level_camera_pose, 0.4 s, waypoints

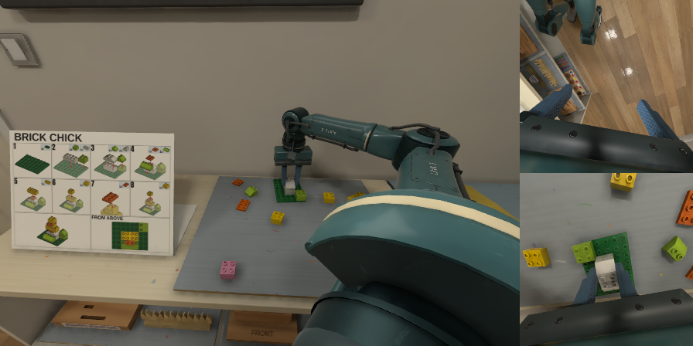R 101 385 560, 0 100 -1, -100 0 -4, 31. L -392 168 -153, 0 100 0, -66 0 -75, 110. Base. Head -49 32. Camera 445, 0 53 85, 100 0 0
R525596390500600499400500496031 L402542212500600500434500425110 B500500500 E500500

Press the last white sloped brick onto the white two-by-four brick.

R525599390500600498400500496000
